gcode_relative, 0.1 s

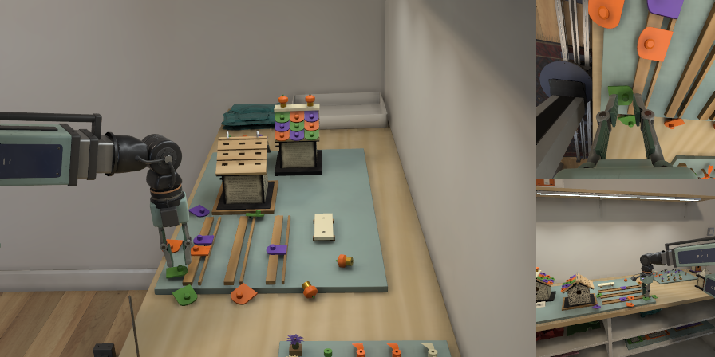R 315 -415 58, 0 -6 -100, 19 -98 6, 24. Base. Camera -976 -720 730, 93 8 -36, 6 -100 -5

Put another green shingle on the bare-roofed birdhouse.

G91 G1 X-0.1 Y-0.2 Z-2.1
